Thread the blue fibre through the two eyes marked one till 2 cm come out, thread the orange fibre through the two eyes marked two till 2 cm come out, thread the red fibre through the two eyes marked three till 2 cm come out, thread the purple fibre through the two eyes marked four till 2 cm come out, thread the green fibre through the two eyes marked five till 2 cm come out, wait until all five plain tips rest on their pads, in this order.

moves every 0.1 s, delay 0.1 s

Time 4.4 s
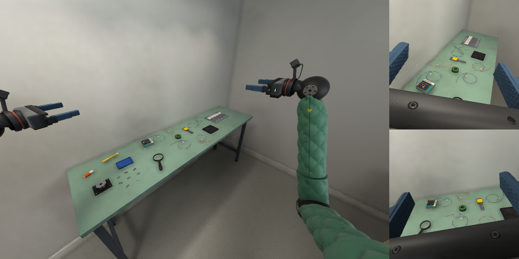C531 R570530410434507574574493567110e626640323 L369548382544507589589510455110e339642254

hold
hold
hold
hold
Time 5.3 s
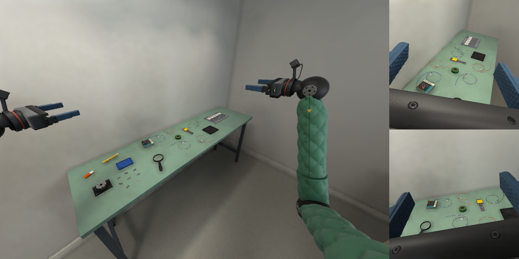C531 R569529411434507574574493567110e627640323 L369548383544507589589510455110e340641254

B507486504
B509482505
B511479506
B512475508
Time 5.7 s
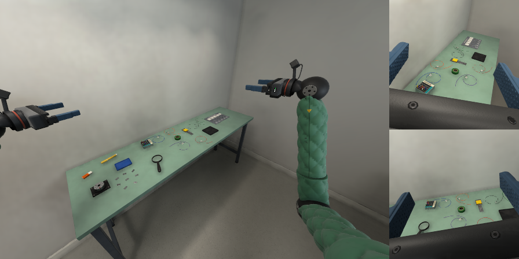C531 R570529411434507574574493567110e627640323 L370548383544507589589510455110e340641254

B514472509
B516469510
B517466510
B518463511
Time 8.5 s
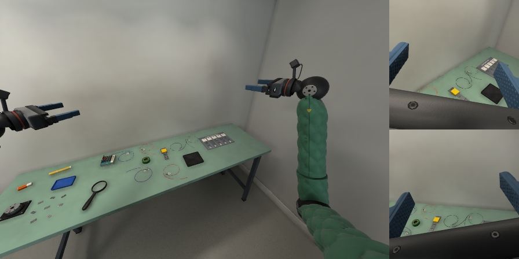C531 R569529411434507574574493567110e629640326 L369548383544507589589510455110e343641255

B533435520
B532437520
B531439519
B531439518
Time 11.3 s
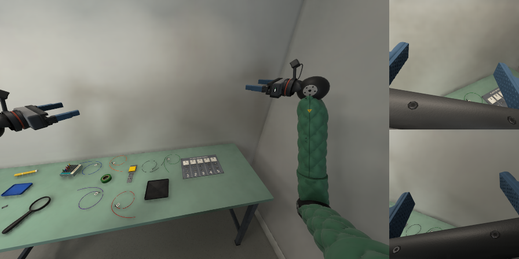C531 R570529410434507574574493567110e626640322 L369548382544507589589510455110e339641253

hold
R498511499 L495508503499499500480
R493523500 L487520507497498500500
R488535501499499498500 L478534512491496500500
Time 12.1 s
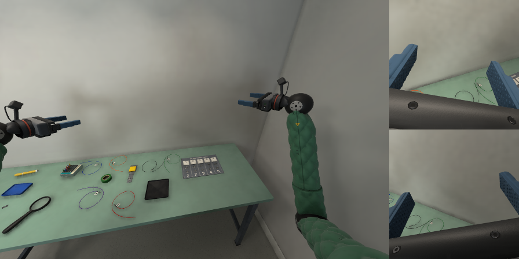C531 R563549412431512572571492570110e623651312 L357567390534525591593501464090e337639248

R486548500497494494500e499513481 L476536511482482497500
R486548500496493494500e500511484 L477535511484480497500
R486546500495492494500e499508487 L476534511486479497500
R485546499495491495500e499507489 L475535511488479496500
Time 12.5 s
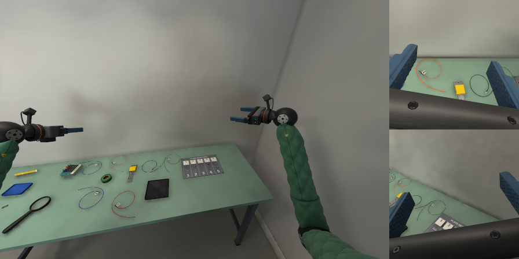C531 R557568412427520566565489575110e623657303 L347582395516545588599491487090e334636249

R484549499495490496500e498508489 L473537512489478495500
R485546499495490496500e497507492 L474537512491477495500
R485547499495489497500e495506493 L473537512493476494500
R485547499495489498500e493507494 L473538512495476493500
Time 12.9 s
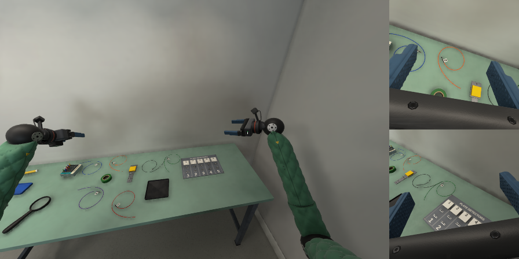C531 R549591413420531552551491585110e622661297 L334601401490561578595484525090e337638254

R485547499496489499500e492508495 L474538512496476492500
R485546499496489499500e490507497 L475539512497476493500
R485546499496490500500e489507498 L475538512498475494500e505498516
R485545499497490500500e487508498 L475538512499475494500e488483509
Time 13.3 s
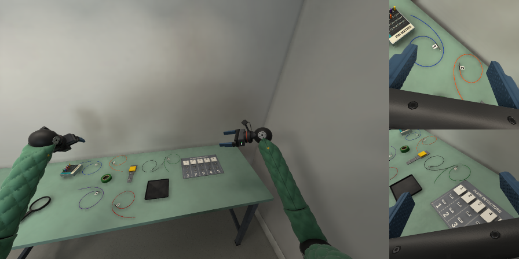C531 R541612413413535535536495593110e620664294 L322618407471568567578477558090e345644261

R485544498498490500500e486508499 L474538510500475495500e483477509
R485544498499491501500e485508499 L475539510501475497500e487478512
R486545500499492501500e484508499 L476540510501476498500e491481517
R486546501499494501500 L476545511501479500500e489475518
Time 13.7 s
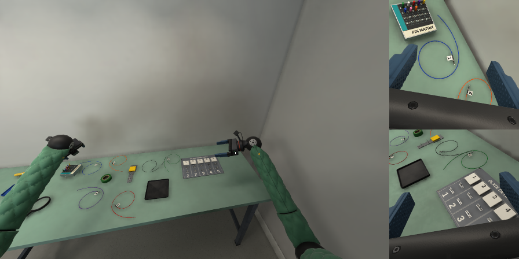C531 R535630413409536523524499597110e615668291 L312634412456572554553473580090e339636263

R486543501500496501500 L478546511501484501500e486470518
R489536500500497501500 L484539506501490501500e488473515
R491528499 L491529502501495500500e492480512
R496514499 L498513500e497490509
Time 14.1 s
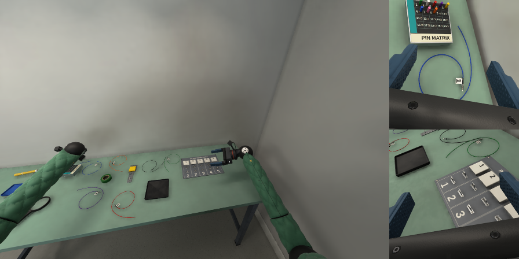C531 R528651413407534514515500599110e609672288 L301656417441571539527471592090e333624268

L500502499500500500500
hold
hold
hold
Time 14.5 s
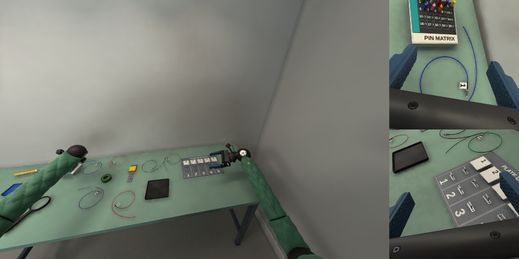C531 R527655413407534514515500599110e608672288 L300660417441571539526471592090e331621269

hold
R502498499 L502497499
R503497499 L503496498
hold
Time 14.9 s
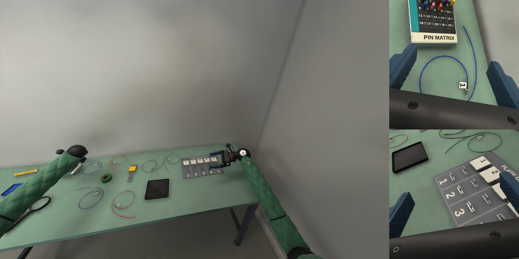C531 R527655413407534514515500599110e608672288 L301660417441571539526471592090e331621269

hold
hold
L507500505497503500460e503494514
L513502509494505499460e502488521
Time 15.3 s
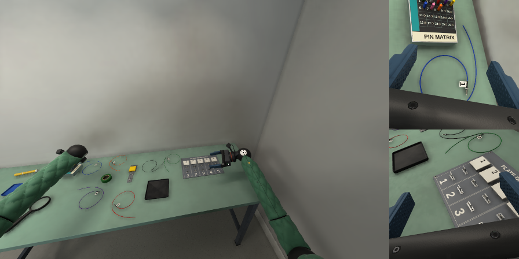C531 R527654413407534514515500599110e608672288 L301660417441571539526471592090e331621269

L515501509490508498460e504489523
L513503507488510497460e507494522
L512503506487512496460
L511502505487512496466
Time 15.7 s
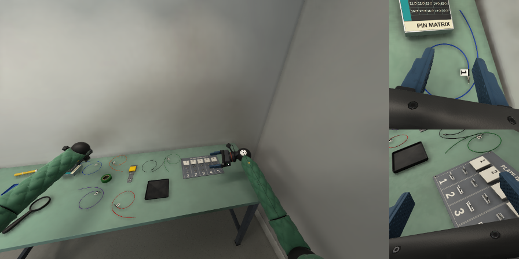C531 R527655413407534514515500599110e608672288 L306662421447577535536483592050e331616274

L511502504488512496500
L511503504488513496500
L511503505488513496500
L511503505488513496500
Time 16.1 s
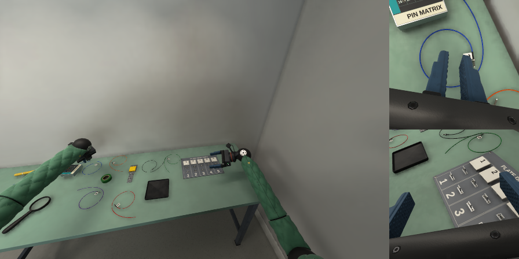C531 R527655413407534514515500599110e608672288 L310664423458586529552497585016e332614280

L511503504489513495500
L510503504490513495500
L510504504491514495500
L511505504491514494500
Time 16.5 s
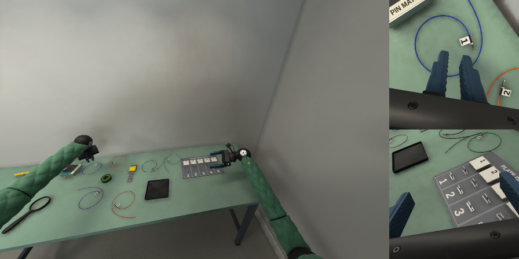C531 R527655413407534514515500599110e608672287 L314667426469593521568507573016e335612287

L510505503491514494500
L510505504491514494500
L509506503492514494500
L509506503492515493500
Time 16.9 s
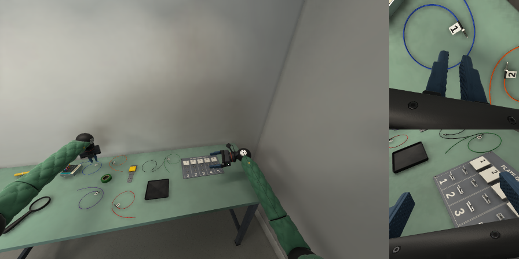C531 R527655413407534514515500599110e608672287 L318670428480597513583509556016e339610293

L509507501492515493500
L508509501493515493500
L507512501494514493500
L507516501495512493500
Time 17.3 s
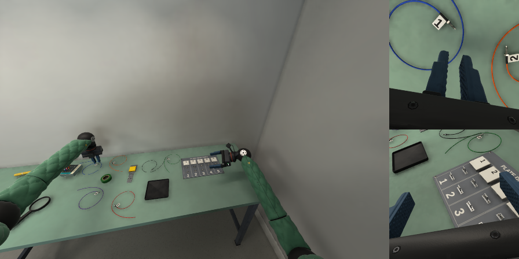C531 R527655413407534514515500599110e608672287 L321674429493600504594505535016e343609300

L504516500497507496500
L502514499
L501510498500501500500
L502506499
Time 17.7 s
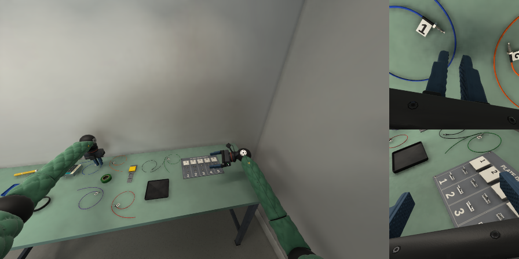C531 R527655413407534514515500599110e608672287 L323682429500600499597500523016e348610305

L501502499
hold
hold
hold
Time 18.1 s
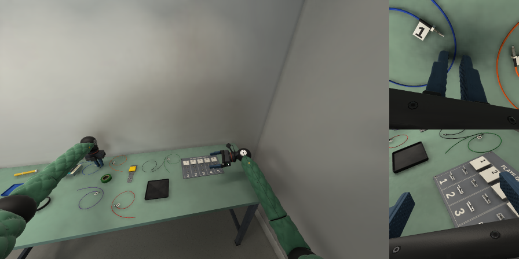C531 R527655413407534514515500599110e608672287 L323684430500600499597500523016e349610306

L502499499
L502501498
L501503498
L501503499
L501503499
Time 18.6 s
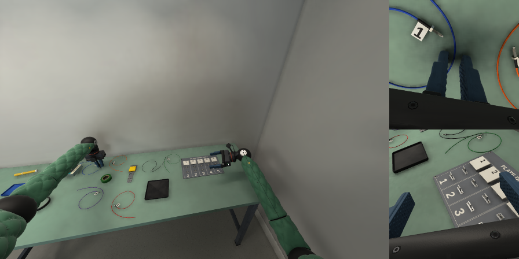C531 R527655413407534514515500599110e608672287 L323685429500600499597500523016e349611306

L502497498
hold
L501498499
hold
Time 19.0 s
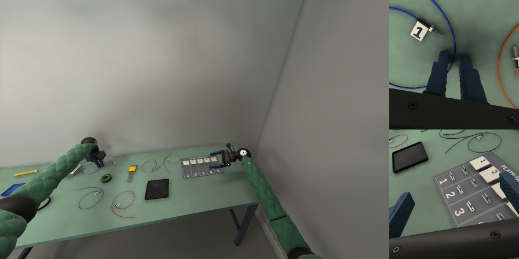C531 R527655413407534514515500599110e608672287 L323686429500600500597500523016e349611306

hold
hold
L501497499501499500497
hold
hold
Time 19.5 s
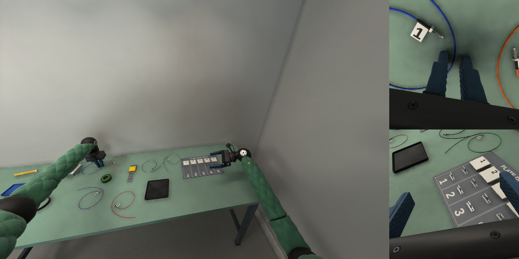C531 R527655413407534514515500599110e608672287 L323686429500600500597500523013e349611306

L501498499500500500497
hold
L502498499500500500497
hold
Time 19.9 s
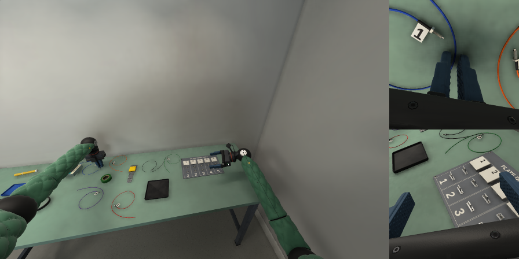C531 R527655413407534514515500599110e608672287 L323686430500600500597500523004e349611306

L501497499501500500497
hold
hold
hold
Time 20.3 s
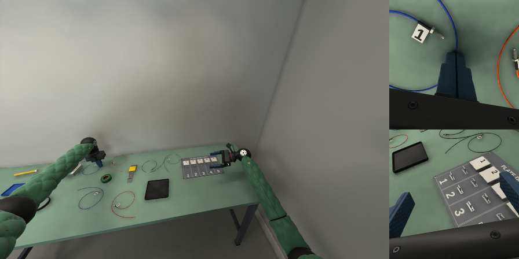C531 R527655413407534514515500599110e608672287 L323686430500600501597500523000e349611305

hold
L502498498
hold
L501497498
L501497498
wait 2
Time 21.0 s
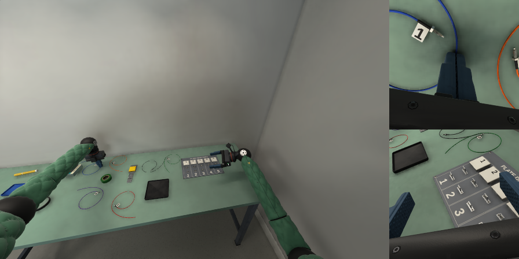C531 R527655413407534514515500599110e608672287 L323686429500600501597500523000e349611305

L501498499500500500512
hold
hold
hold
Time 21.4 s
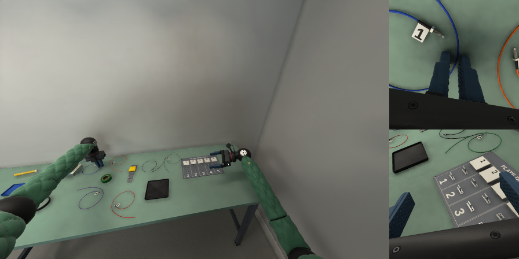C531 R527655413407534514515500599110e608672287 L323686429500600501597500523012e349611305

hold
hold
L501498498500500500497
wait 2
L502497499500500501497
hold
L501497499500500500497
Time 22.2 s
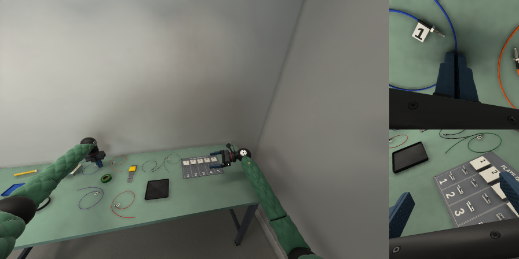C531 R527655413407534514515500599110e608672287 L323686429500600500597500523003e349611305

hold
hold
hold
hold
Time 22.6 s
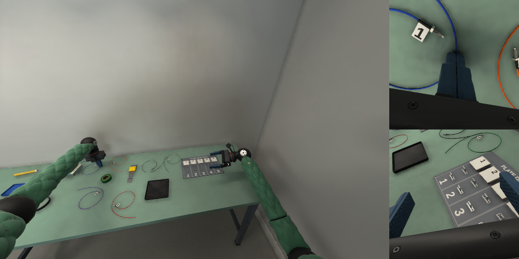C531 R527655413407534514515500599110e608672287 L323686429500600500597500523000e349611305

L509494495
L517490491
L523490487
L526492486
